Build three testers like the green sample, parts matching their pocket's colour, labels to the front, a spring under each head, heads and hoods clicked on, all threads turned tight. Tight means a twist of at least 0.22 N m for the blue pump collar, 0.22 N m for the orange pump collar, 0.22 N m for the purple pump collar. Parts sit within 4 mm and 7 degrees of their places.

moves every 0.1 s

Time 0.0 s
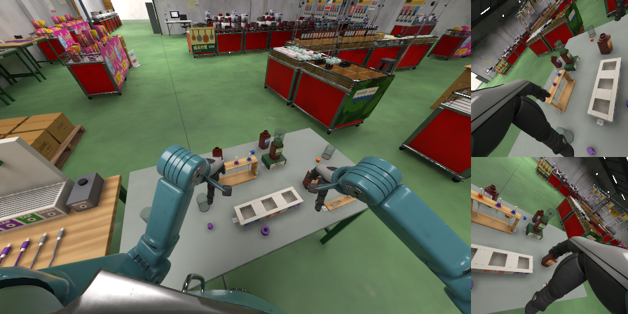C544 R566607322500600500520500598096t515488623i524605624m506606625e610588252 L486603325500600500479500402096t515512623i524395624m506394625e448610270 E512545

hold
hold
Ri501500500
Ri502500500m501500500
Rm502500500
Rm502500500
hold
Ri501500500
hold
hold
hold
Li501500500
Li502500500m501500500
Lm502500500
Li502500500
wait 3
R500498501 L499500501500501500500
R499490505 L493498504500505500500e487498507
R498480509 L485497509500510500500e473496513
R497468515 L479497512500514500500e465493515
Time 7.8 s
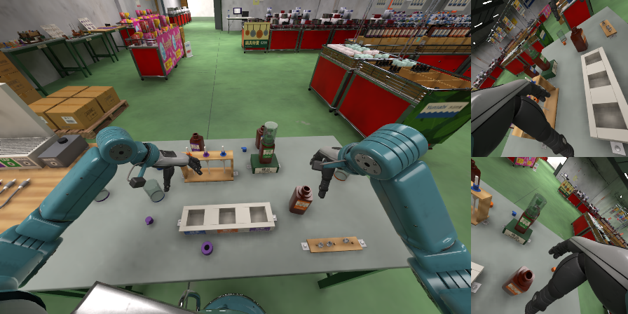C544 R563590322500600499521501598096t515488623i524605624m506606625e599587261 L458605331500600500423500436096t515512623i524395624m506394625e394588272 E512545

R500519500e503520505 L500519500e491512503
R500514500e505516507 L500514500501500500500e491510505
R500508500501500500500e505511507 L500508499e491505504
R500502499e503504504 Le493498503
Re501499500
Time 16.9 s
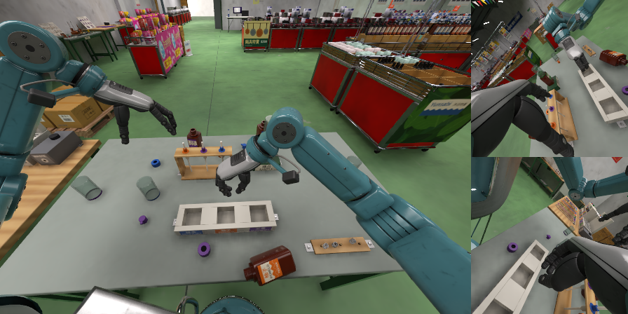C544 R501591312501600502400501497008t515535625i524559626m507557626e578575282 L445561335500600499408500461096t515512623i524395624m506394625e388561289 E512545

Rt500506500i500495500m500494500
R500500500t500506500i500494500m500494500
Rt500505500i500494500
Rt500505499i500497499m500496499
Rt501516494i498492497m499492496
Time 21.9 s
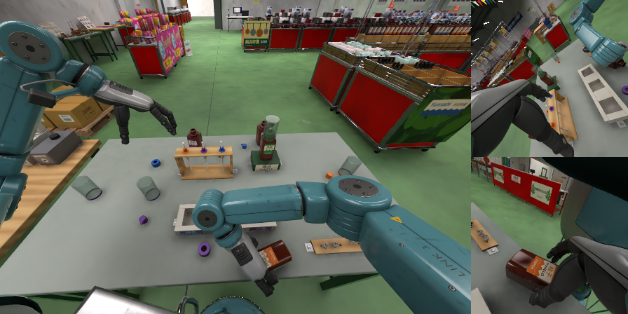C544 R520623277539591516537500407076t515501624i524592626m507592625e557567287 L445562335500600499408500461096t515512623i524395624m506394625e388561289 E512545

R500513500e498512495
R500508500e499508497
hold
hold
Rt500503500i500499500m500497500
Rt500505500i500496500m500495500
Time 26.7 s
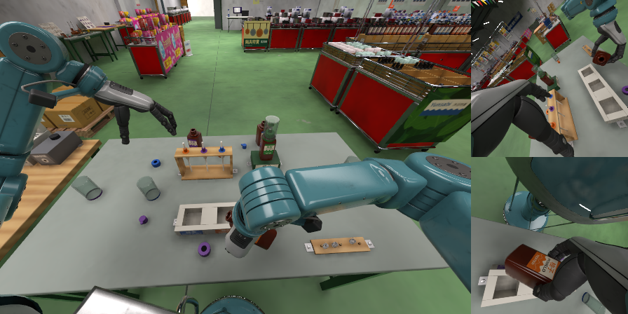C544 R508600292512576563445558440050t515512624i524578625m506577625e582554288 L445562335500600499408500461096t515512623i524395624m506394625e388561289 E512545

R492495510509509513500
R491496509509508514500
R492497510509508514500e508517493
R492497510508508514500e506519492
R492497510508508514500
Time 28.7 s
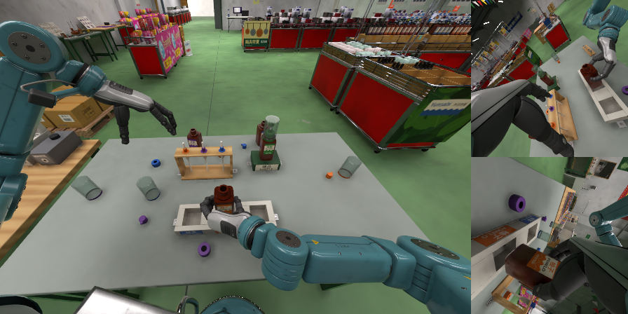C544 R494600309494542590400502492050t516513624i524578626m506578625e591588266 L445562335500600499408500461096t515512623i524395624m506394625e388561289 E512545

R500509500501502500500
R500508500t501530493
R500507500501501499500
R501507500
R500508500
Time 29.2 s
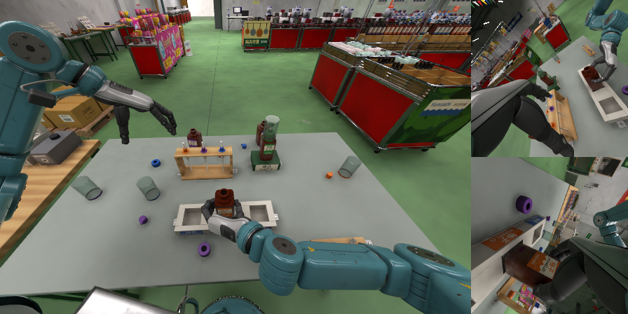C544 R494605309496541591400503494050t516513624i524578626m506578625e591591264 L445562335500600499408500461096t515512623i524395624m506394625e388561289 E512545

R500511500
R500516500
R500517500
R500515500
R500511500e501502498
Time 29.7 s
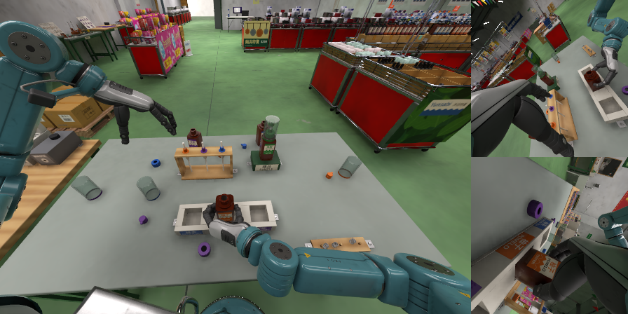C544 R494612309496541591400503494050t516513624i524578626m506578625e591594260 L445562335500600499408500461096t515512623i524395624m506394625e388561289 E512545

R500506500
hold
hold
Rt500516498i499492499m500492498
Rt501500500i500499500m500499500
Rt500499500i500501500m500501500
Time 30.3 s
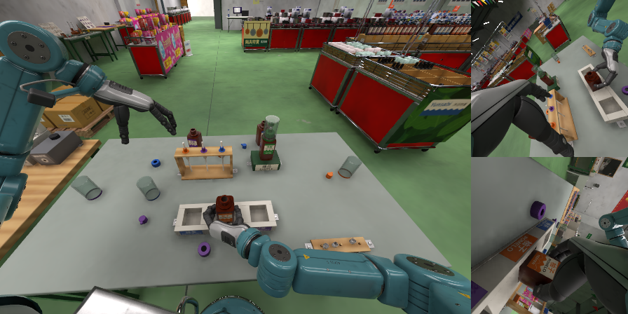C544 R494613309496541591400502494052t515511624i523578626m506578625e591594260 L445561335500600499408500461096t515512623i524395624m506394625e388561289 E512545

Rt500499500i500502500m500502500
Rt500499500i500503500m500503500
Rt500498500i500503500m500503500
R500500500t500493500i500508500m500508500
Rt500495500
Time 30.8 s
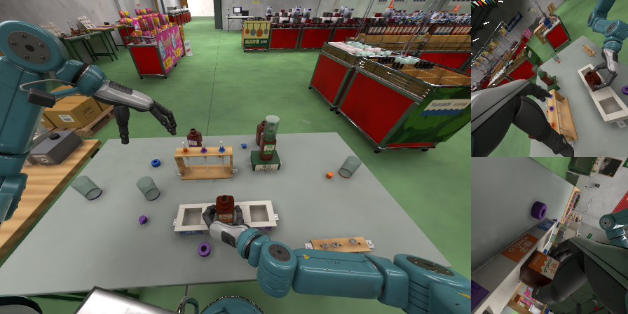C544 R494614309496541591400503494061t515508624i523583626m506583625e591594260 L445561335500600499408500461096t515512623i524395624m506394625e388561289 E512545

hold
Rm500502500
R500494500t500501500 L501502504500499500500t500495501i500508501m500506500
R500483500 L504506511500498500500t500489501i500514501m500511500
R500472500 L507511520500497500500t500489501i500514500m500512500
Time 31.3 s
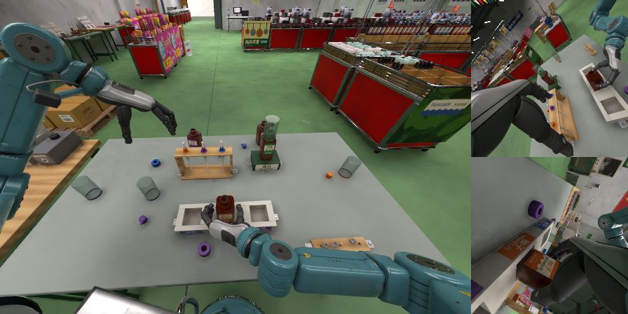C544 R494610309496541591400503494068t515505624i523588626m506588625e591593261 L446562337500600499409500459091t515507624i524403626m506399625e389561290 E512545

R500464500 L509516529500496500500t500487500i500511500m500512500
R501463500499500501500 L510520534500494500500t500488500i500512500m500512500
R501468500498501501500 L511522536501493500500t500488500i500513500m500512500
R507474500495502503500 L511523535501494500500t500488500i500512500m500512500
R516477500491503506500e514485505 L510524533501494500500t500489500i500512500m500512500
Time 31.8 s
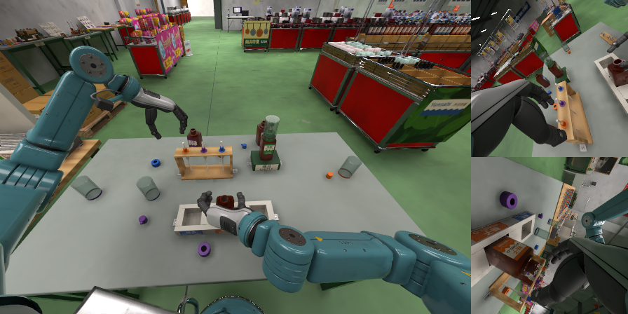C544 R495593309496544589400500495068t515505624i523588626m506588625e591586269 L451573355500600499413500450053t515488624i524423625m506418625e398565296 E512545

R525480500487505508500e522484500 L509522526501495500500t500490500i500510500m500512500
R529481500486506509500e525485496 L506519517501496500500t500490500i500505500m500511500
R530483499485507509500e526485493 L502513508t500492500i500503500m500505500
R531484499485508508500 L501505503500499500500t500497500m500503500
R531485500485508508500 L500501501t500501500
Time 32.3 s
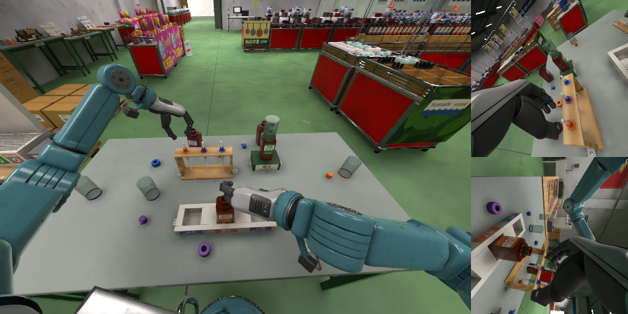C544 R510584308497566575402485509068t515505624i523588626m506588625e604577266 L454581363501600499416500445029t515475625i524432625m506431625e402568298 E512545

R531486501485508507500 Lt500493499i499505499m500505499
R531486501485508507500 Lt500498500i500501500m500501500
R531486500486509506500 Lt500493499i500503499m500503499
R532487499486509506500 Lt500501500i500498500m500498500
R532488499485509506500
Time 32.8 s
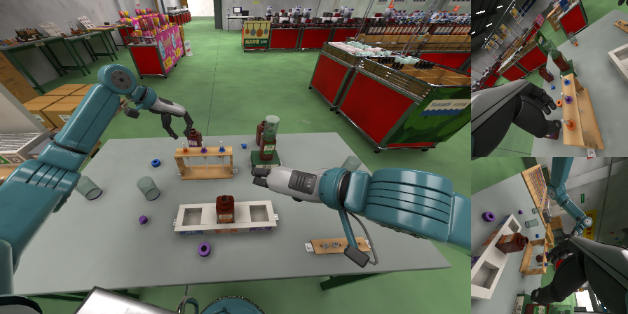C544 R527577307498583555407478529068t515505624i523588626m506588625e617568260 L454582363501600499416500445021t515471624i524435625m506435625e402568298 E512545

R532488500485510505500
R532488500485510504500
R532488500485510503500
R532489500485511503500
R532489500486511503500
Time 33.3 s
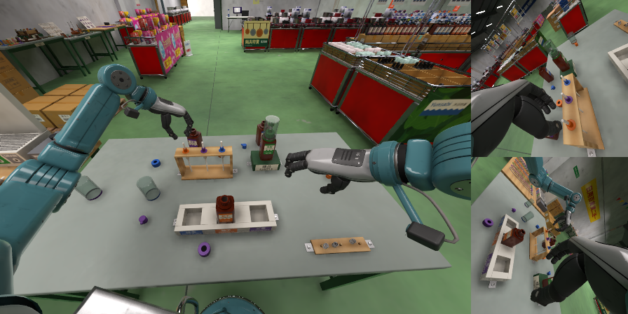C544 R545571306498595530416482552068t515505624i523588626m506588625e626558251 L454582363501600499416500445025t515473624i523433625m506433625e402568298 E512545

R532490500486511502500
R532490500485511501500
R532490500485511501500
R534490500488510500500
R537490499491507499500
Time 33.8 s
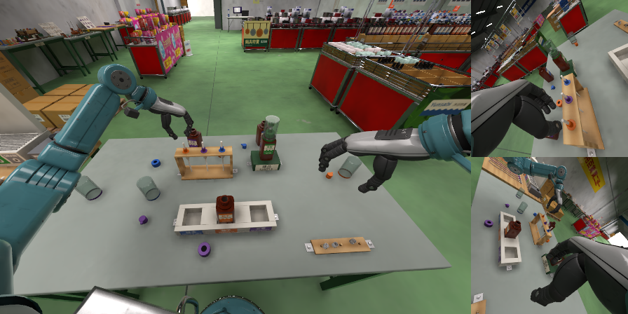C544 R563566305499600505429496571068t515505624i523588626m506588625e630551246 L454582363501600499416500445025t515473624i523433625m506433625e402568298 E512545

R541490498495504499500
R547489497
R550490497
R550492497
R543496497
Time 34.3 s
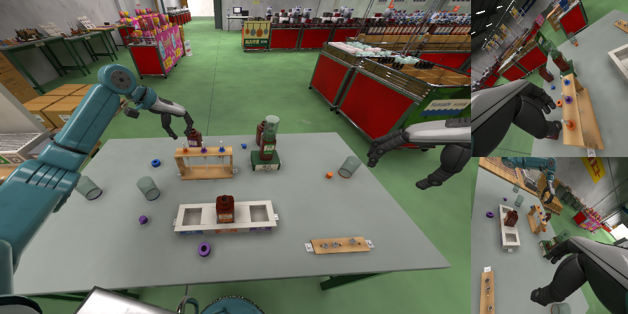C544 R588560304500600501432499573068t515505624i523588626m506588625e635547232 L454582363501600499416500445025t515473624i523433625m506433625e402568298 E512545

R530502498 L500500500
R517504499
R507503500
hold
hold
hold
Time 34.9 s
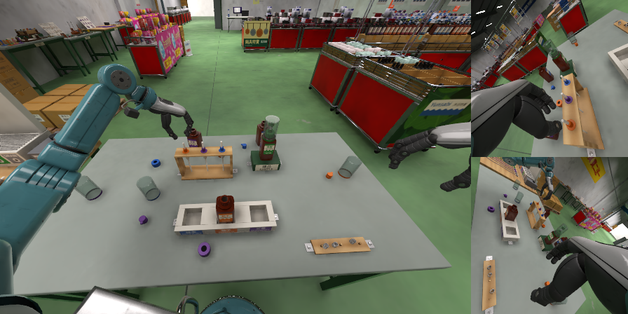C544 R597561303500600501432500573068t515505624i523588626m506588625e636546227 L454582363501600499416500445025t515473624i523433625m506433625e402568298 E512545

L500507500
L499514499501500501500
L499522499
L500527500
L500527500
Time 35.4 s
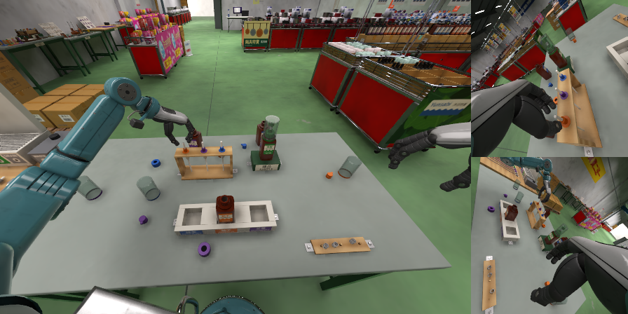C544 R597561303500600500432500573068t515505624i523588626m506588625e636546228 L454590363500600500416500445025t515473624i523433625m506433625e401571296 E512545

L500524500
L500517500
L500510500
L500504500
hold
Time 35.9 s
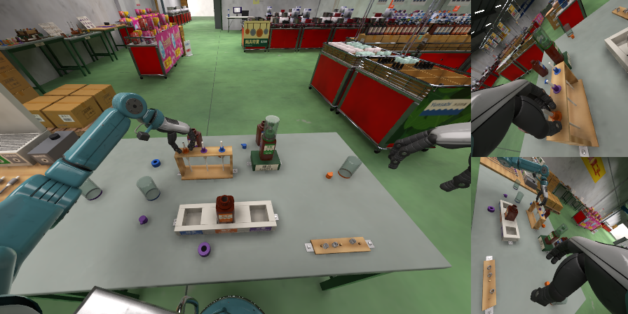C544 R597561303500600500432500573068t515505624i523588626m506588625e636546227 L454598363500600500416500445025t515473624i523433625m506433625e401575293 E512545

hold
Lt500498500i500501500m500502500
Lt500496500i500504500m500504500
Lt500496500
Lt500496500i500504500m500504500
Lt500497500i500504500m500504500
Lt500497500i500504500m500504500
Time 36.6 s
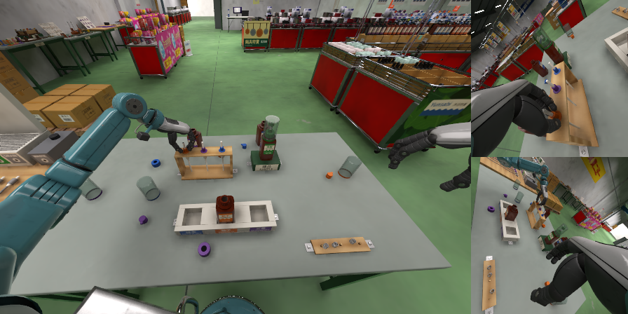C544 R597561303500600500432500573068t515505624i523588626m506588625e636546227 L454598363500600500416500445015t515468624i523438625m506438625e401575293 E512545

Lt500497500i500504500m500504500
Lt500497500i500504500m500504500
Lt500496500i500504500m500504500
Lt500501500i500499500m500505500
Lm500505500
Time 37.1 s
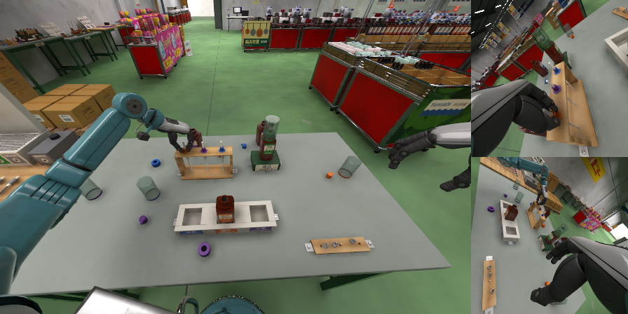C544 R597561303500600500432500573068t515505624i523588626m506588625e636546227 L454598363500600500416500445008t515466625i524442626m506443625e401575293 E512545

Lt500496499i500502499m500501499
Lt500490497i499505499m500501498
Lt500493499i500504500
Li499504499m500502499
L500496500t501494499
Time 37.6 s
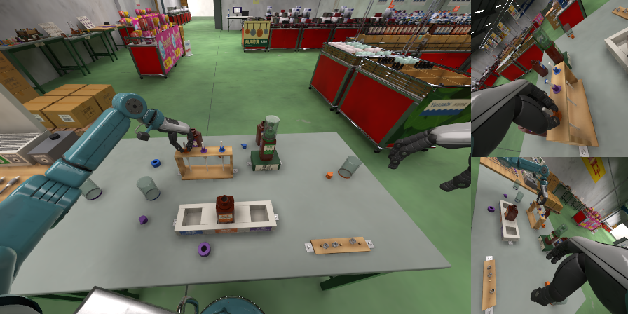C544 R597561303500600500432500573068t515505624i523588626m506588625e636546228 L454598363500600500416500445006t515464624i524442626m506445624e401575293 E512545

L500490500t501493498i499505498
L500483500t502492498i499506499m500503499
L500477500
L500471500i499506498
L500466500
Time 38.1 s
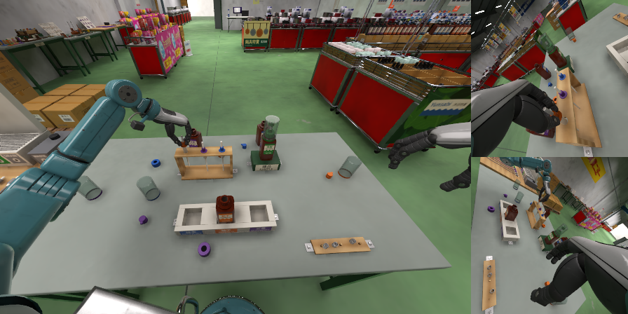C544 R597561303500600500432500573068t515505624i523588626m506588625e636546227 L454590363500600500416500445005t515464624i524442626m506445625e401571296 E512545

L500463500
L500462500
L500464500
L500468500
L500474500
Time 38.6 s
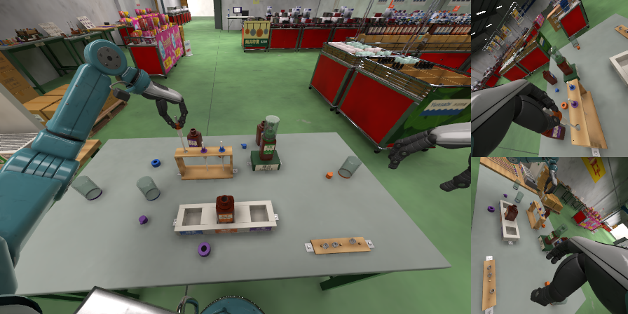C544 R597561303500600500432500573068t515505624i523588626m506588625e636546228 L453569363500600500416500445005t515464625i524443626m506446625e403562302 E512545

L501480500
L501489500
hold
hold
L506499492500504500500
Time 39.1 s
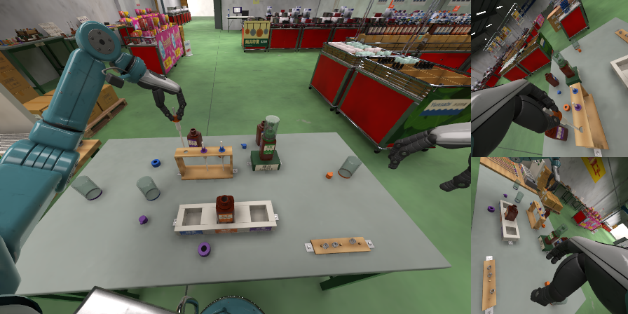C544 R597561303500600500432500573068t515505624i523588626m506588625e636546227 L454563363500600500416500445005t515464625i524443626m506446625e404559304 E512545

L513497483500509500500
L520495474499514500500i498506498m500501500
L525495468499516500500
L527495466499517500500e501496502
L527495465498518500500t502491497i499507498m500502499e502494503
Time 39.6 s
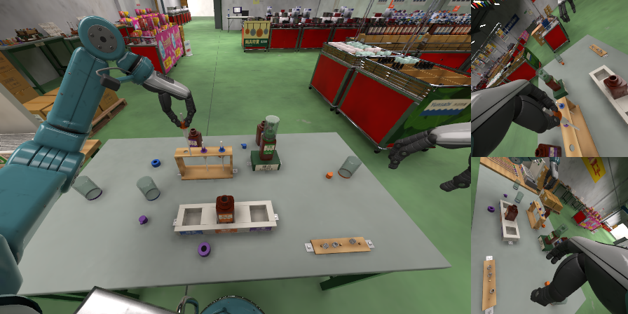C544 R597561303500600500432500573068t515505624i523588626m506588625e636546227 L465561349499600500405499468005t515464625i524442626m506445625e406559304 E512545

L526495465498518500500t502489496i499508497e507497505
Re500497499 L527496466498518500500t502488496m500503498e506495505
L528497466498518500500i498509497e508495506
L527497465499518499500m500503499e513499507
L527498465499518499500
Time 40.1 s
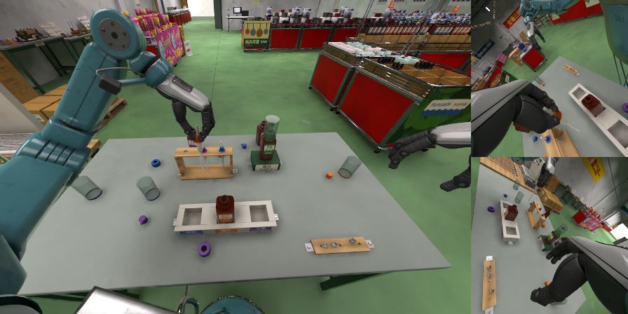C544 R597561303500600500432500573068t515505624i523588626m506588625e636545227 L479559330499600498400499501005t515464624i524443626m506445625e410557307 E512545

L527499466498517500500e516497508
L527501466498517500500e513494507
L525504467498517499500
L519507475499514499500
L512510484499510499500
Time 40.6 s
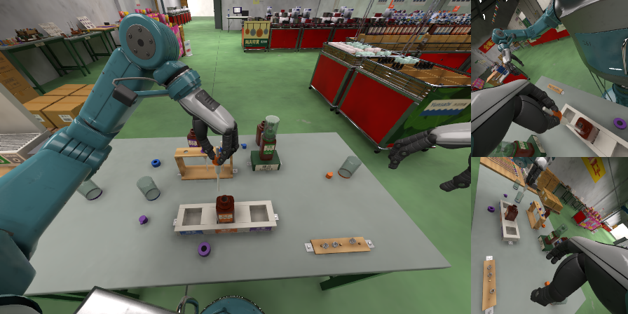C544 R597561303500600500432500573068t515505624i523588626m506588625e636545227 L493560313498600496405499531005t515464624i524443626m506445625e419557311 E512545

L506507493
L502503498
hold
hold
L499502501500500499500
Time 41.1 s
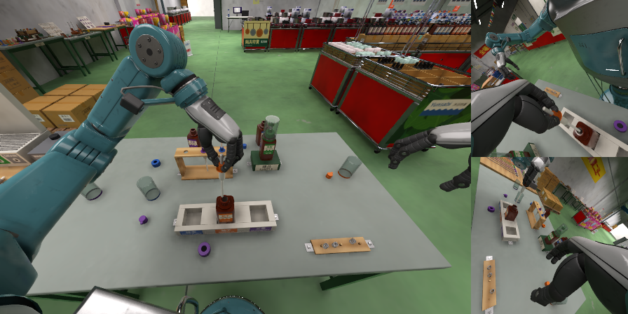C544 R597561303500600500432500573068t515505624i523588626m506588625e636545227 L494562311498600495406500535005t515464624i524443626m506445625e420559311 E512545

L499505501499500497500
L499506501499500496500
L499507501500500497500
L500507500
L500507500
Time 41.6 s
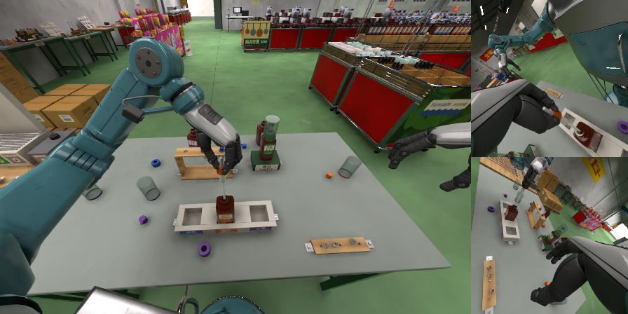C544 R597561303500600500432500573068t515505624i523588626m506588625e636545227 L494565311503600495407505535005t515464624i524443626m506445625e418562309 E512545

L500512500
L500518500
L500525500
L500530500
L500533500
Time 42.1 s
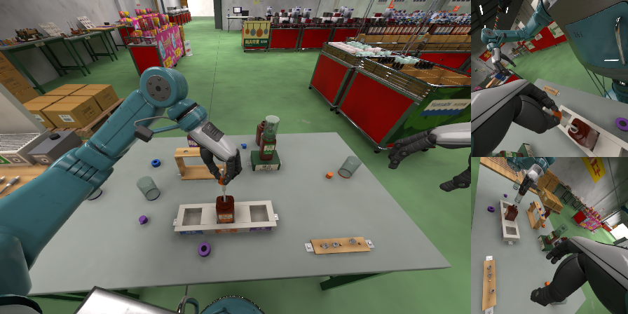C544 R597561303500600500432500573068t515505624i523588626m506588625e636545227 L494576311503600495407505535005t515464624i524443626m506445625e415568306 E512545

L500533500t503489496i498510496m500502499
L500531500
L500529500
L499524500
L499518500
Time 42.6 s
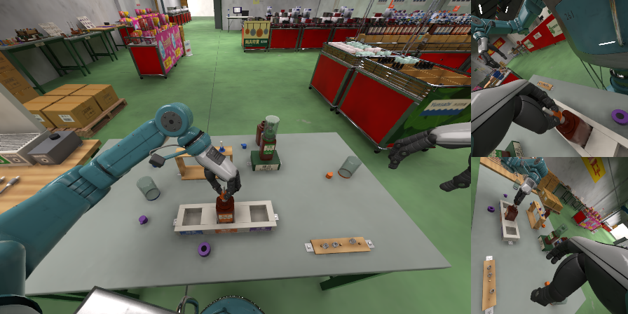C544 R597561303500600500432500573068t515505624i523588626m506588625e636545227 L494592311503600495407505535005t516464624i525443625m506445625e412576300 E512545

L500511500
L501506500
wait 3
Lt502494499i499504499m500501500
Lt500501500i500501500m500501500
Li500499500m500499500
Lt500501500i500499500m500498500
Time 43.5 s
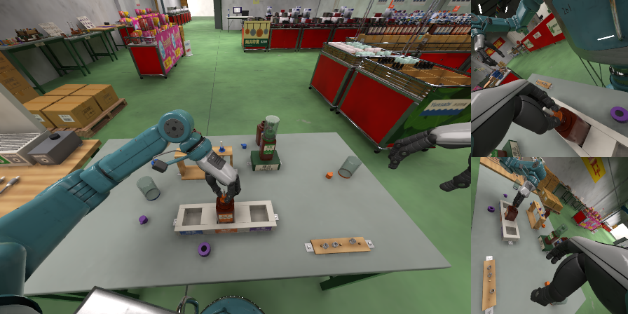C544 R597561303500600500432500573068t515505624i523588626m506588625e636545227 L494596311503600495407505535007t515466624i525442626m507445625e412577299 E512545

Lt500502500i500498500m500497500
Lt500503500i500497500m500496500
Lt500509500i499490499m500489500
Lt500507500i499492499
Lt500504500
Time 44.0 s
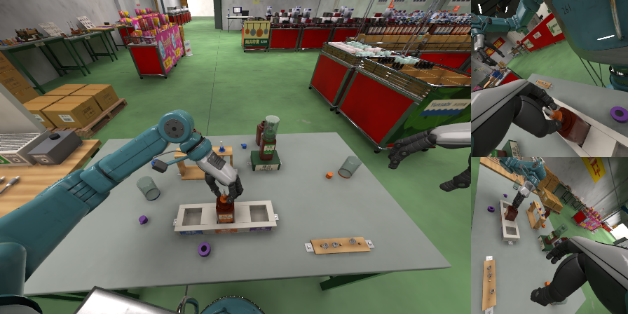C544 R597561303500600500432500573068t515505624i523588626m506588625e636545227 L494596311503600495407505535023t515473624i524434625m507435625e412577299 E512545

Lt500501500
L500494500
L500483500
L500474500t500505500i500495500m500495500
L500471500t500511500i500489500m500489500
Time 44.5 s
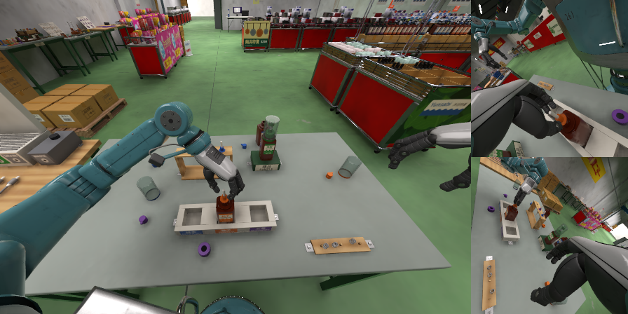C544 R597561303500600500432500573068t515505624i523588626m506588625e636545227 L494589311503600495407505535028t515474624i524432625m507432625e413575301 E512545

L497474505500496500500t500516500i500485500m500484500
L493481515500490500500t500518500i500483500m500483500
L489489524499486501500t500516500i500485500m500485500
L487494530499483501500
L485497533500481501500
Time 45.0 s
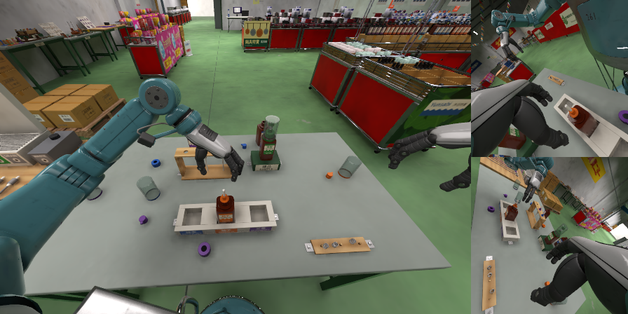C544 R597561303500600500432500573068t515505624i523588626m506588625e636545227 L490580320503600495401504517073t515497625i524409625m507409625e410569303 E512545

L484499533501481501500
L484499533501482501500
L485500533500482501500
L485501533500481501500
L485501533500481501500
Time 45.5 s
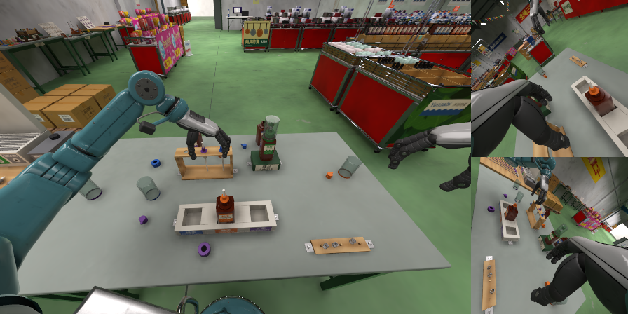C544 R597561303500600500432500573068t515505624i523588626m506588625e636545227 L481580338503600496402502481076t515499624i524408625m507408625e405566301 E512545

L485501533501481501500
L485502534501482501500
L485503533500482501500
L485504533500481501500
L485503533501481502500
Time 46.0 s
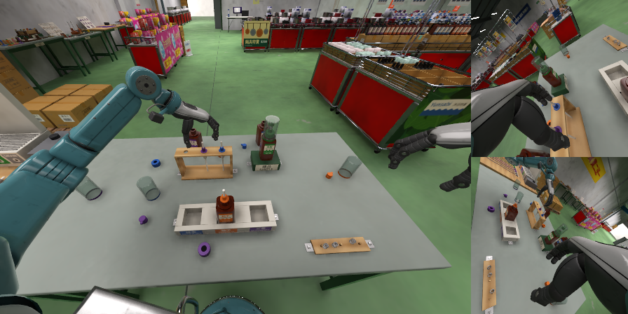C544 R597561303500600500432500573068t515505624i523588626m506588625e636545227 L473581356503600496414500449076t515499624i524408625m507408625e405564302 E512545

L485503533501482502500
L485504533501482501500
L485505533501481500500
L486505532501481501500
L486505532501482501500
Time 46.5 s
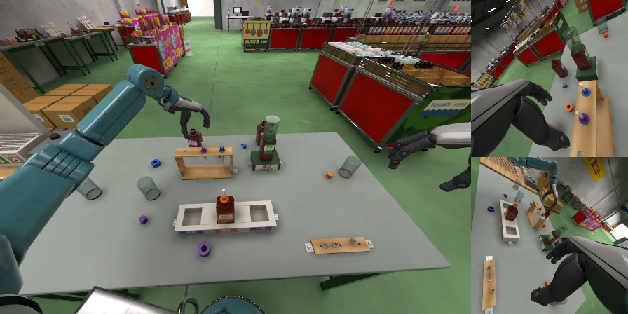C544 R597561303500600500432500573068t515505624i523588626m506588625e636545227 L465584374502600498437499422076t515499624i524408625m507408625e408563305 E512545

L486506533501482501500
L485507533501481501500
L485508532501481501500
L486509532501481501500
L488511528501483501500
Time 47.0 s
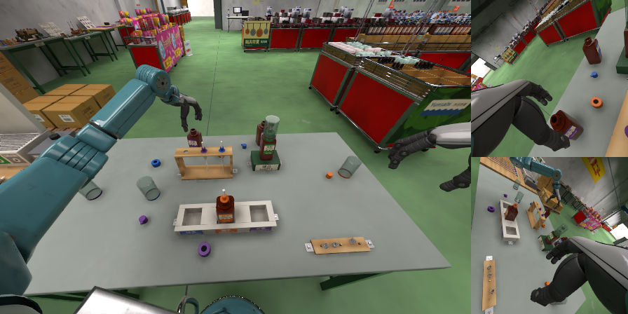C544 R597561303500600501432500573068t515505624i523588626m506588625e636545227 L457588392501600498468499405076t515499624i524408625m507408625e416560309 E512545

L490512522501486500500
L493511514501490500500
hold
L500501501
hold
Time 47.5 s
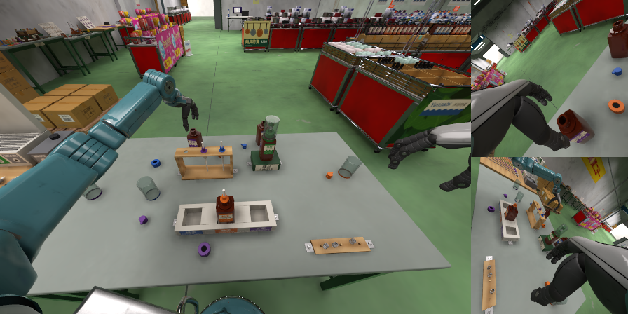C544 R597561303500600500432500573068t515505624i523588626m506588625e636545227 L454592399501600500482500402076t515499624i524408625m507408625e420560311 E512545

hold
L500505500500501501500
L500511500500502501500
L500518500500503500500
L500524500501503500500
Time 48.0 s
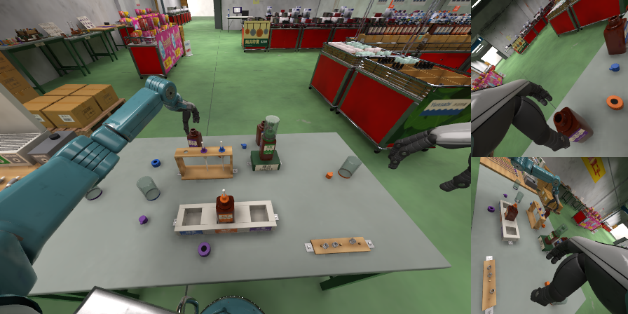C544 R597561303500600500432500573068t515505624i523588626m506588625e636545227 L453598399500600500479500402076t515499624i524408625m507408625e420562310 E512545

L500527500
L501528500
L501525500
L500520499
L499513500e499501499
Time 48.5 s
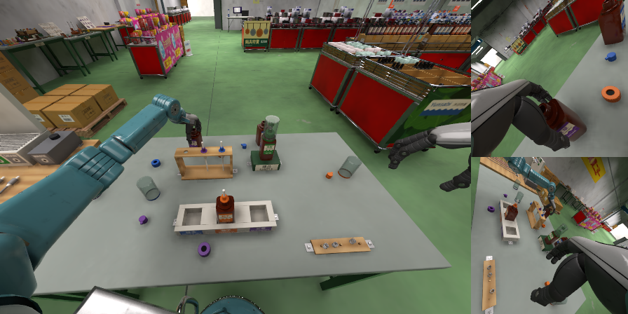C544 R597561303500600500432500573068t515505624i523588626m506588625e636545227 L454610398500600500478500402076t515499624i524408625m507408625e421568308 E512545

L500508500e499499500
L500503500500500500500
hold
hold
Lt500495500i500507500m500505500
hold
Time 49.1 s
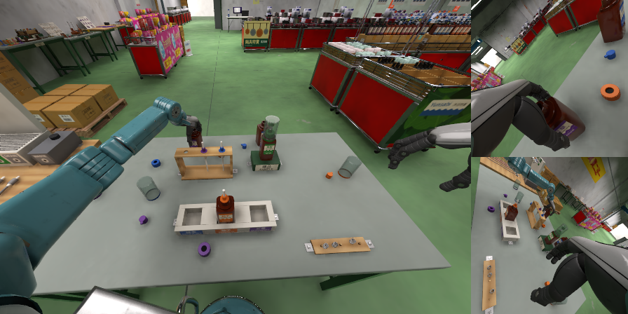C544 R597561303500600500432500573068t515505624i523588626m506588625e636545227 L454612399500600500478500402074t515498624i524409625m507409625e421568308 E512545

Li500506500m500505500
Lt500496500i500506500m500505500
Lt500496500i500506500m500505500
Lt500496500i500506500m500505500
Lt500496500i500505500m500505500
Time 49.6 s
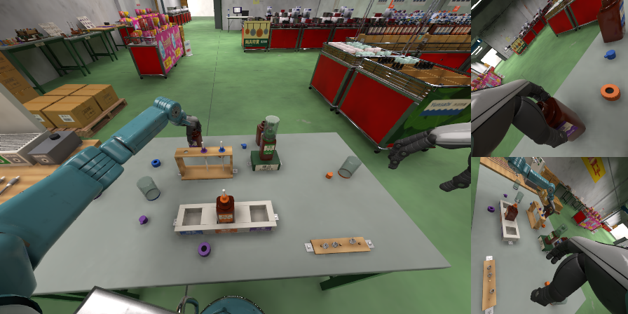C544 R597561303500600500432500573068t515505624i523588626m506588625e636545227 L454612399500600500478500402058t515492624i524420625m507417625e421568308 E512545

Lt500496500i500505500m500505500
Lt500501500i500501500m500505500
Lt500501500i500499500m500505500
Lm500505500
Lt500488499i499505500m500503499
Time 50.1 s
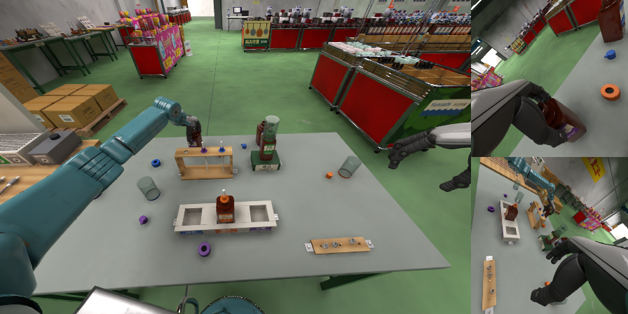C544 R597561303500600500432500573068t515505624i523588626m506588625e636545227 L454612399500600500478500402055t515492624i524421625m507423625e421568308 E512545

Lt501476497i499511499m500507498
Lt502468494i499515498m499512496
L500497500t502471495
L500491500t502469494i498516497m499516496
L500485500
